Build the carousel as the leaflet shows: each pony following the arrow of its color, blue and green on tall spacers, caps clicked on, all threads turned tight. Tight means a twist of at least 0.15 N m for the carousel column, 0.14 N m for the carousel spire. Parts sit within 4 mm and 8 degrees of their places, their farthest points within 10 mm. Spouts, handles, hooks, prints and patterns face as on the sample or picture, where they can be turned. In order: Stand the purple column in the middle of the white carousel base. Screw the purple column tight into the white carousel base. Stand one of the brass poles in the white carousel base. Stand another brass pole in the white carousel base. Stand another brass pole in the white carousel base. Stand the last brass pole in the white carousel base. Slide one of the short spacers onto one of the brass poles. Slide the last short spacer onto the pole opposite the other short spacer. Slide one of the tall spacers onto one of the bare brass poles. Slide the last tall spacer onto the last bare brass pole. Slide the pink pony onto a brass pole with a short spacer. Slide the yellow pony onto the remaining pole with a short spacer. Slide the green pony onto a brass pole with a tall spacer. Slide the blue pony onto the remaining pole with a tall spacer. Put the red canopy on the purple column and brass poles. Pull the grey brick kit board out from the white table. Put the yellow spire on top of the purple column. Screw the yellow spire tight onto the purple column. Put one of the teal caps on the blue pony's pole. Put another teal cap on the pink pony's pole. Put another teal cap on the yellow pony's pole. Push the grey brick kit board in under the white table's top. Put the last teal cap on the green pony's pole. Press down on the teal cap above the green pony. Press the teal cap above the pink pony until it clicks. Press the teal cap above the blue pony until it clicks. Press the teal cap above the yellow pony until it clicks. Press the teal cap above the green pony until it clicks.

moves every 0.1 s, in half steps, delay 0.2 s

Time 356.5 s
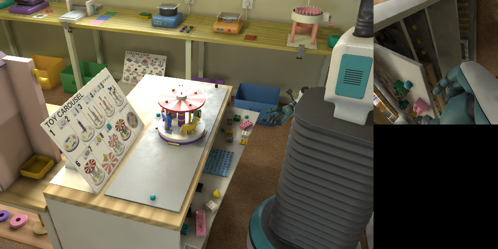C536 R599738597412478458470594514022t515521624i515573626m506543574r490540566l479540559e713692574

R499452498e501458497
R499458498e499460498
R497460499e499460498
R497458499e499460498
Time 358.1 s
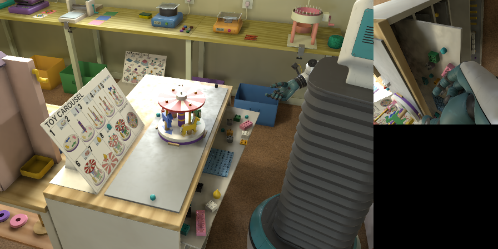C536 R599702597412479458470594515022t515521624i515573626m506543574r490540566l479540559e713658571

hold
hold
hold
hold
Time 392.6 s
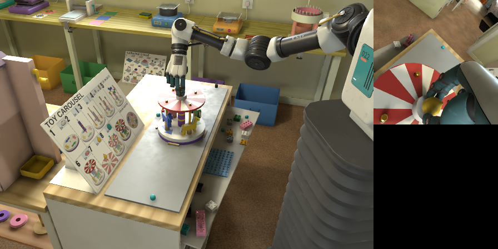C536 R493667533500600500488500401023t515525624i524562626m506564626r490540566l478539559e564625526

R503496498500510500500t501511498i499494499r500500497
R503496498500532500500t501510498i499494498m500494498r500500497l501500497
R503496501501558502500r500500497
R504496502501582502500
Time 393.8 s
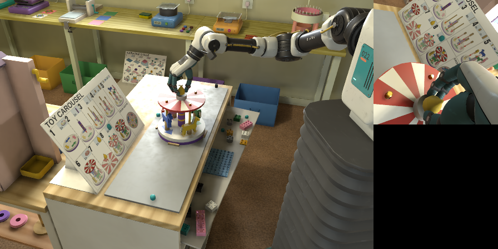C536 R493667534500600500402500479020t515529624i524563625m506565625r491540557l479540552e596630542

R503496501502606499500
R503496501502608499500r500502499l500501500
R503496501502610499500
R504494499502610499500
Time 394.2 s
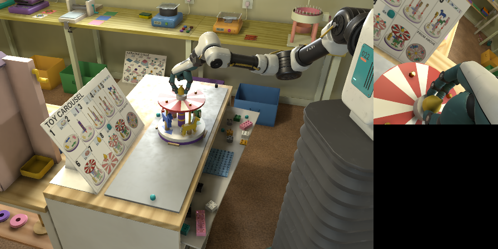C536 R493667534500600499413501549020t516528624i524563625m506565625r490541556l478541551e589647523

R504494499503608498500
R504494499503604498500
R506494498502586499500
R506494498502562499500
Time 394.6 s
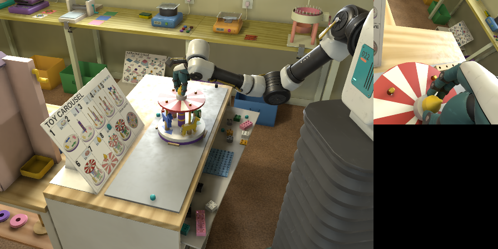C536 R493667534500600499474501596020t516528624i524563625m506564625r490543556l478542551e572649501

R504494499502534499500t498510497m500495498
R504494499
R504494499500502500500
hold
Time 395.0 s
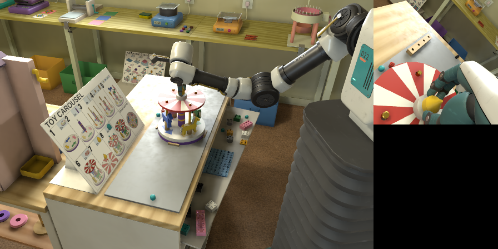C536 R493667534501600500512500599021t516528624i524563625m506564625r490543556l478542551e565646496

hold
Rt499508498i499495499m500496499
Rt500503500i500498500m500499500
Rt500499500i500501500m500501500
Rt500497500i500503500m500503500
Rt500495500i500505500m500505500
Rt499494500i499508500m500506500r500498504l500498504
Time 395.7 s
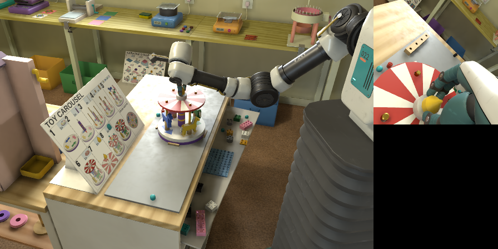C536 R493667534501600500513500599023t516526624i525564626m506565625r490543556l478542551e565646496

Rt499497500r500499504l500499503
Ri499504500r500498507l501498506
R502496499500496500500t499501500l500500503
R502496499500478500500i500499500r500500504l500500503
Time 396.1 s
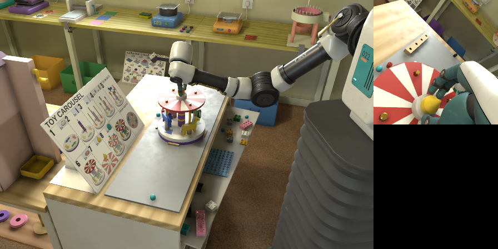C536 R493667534501600500513500599035t516521624i524572626m506571625r490541559l478541554e565646496

R503496498500454500500r500500502l500500502
R503496498499426503500r500500502
R503496501499404503500
R502496499500394500500r500500502l501500501
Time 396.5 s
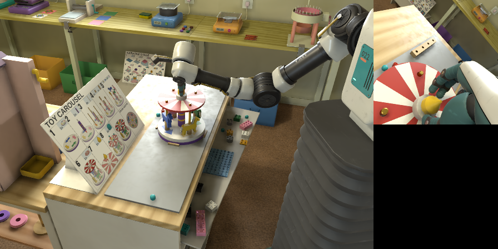C536 R493667534501600500490500599034t515522624i524571626m506571625r490541564l478540558e572649501

R501496497500390500500
R501496497500392500500l500499501
R502496496498392501500l500499501
R501496494498394501500
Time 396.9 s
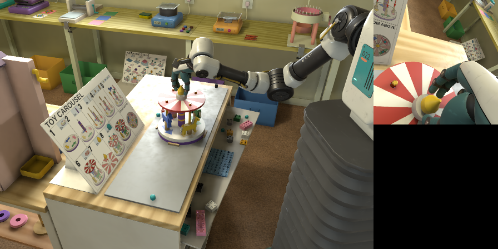C536 R493667535501600500424500565034t515522624i524571626m506571625r490540566l479540559e589647522

R501494494498396501500
R501494497498404501500
R499494498498412501500
R499496498498416501500
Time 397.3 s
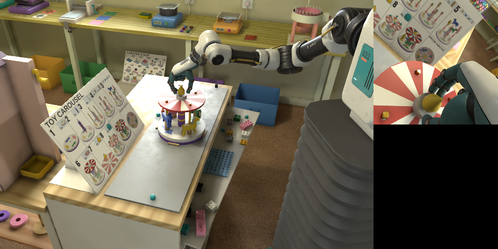C536 R493667534501600501400501494034t515522624i524571626m506571625r490540566l479539560e596630542

R499496498498416501500
R499496498498418501500
R501496497500412500500
R501498497500406500500
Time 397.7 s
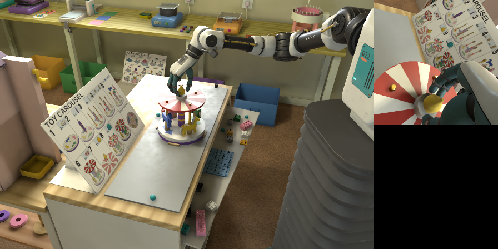C536 R493667534500600501421501438034t515522624i524571626m506571625r490540566l479539560e588627541

R501496494500410500500
R501496494500426500500
R504496495502450499500
R505496497502478499500
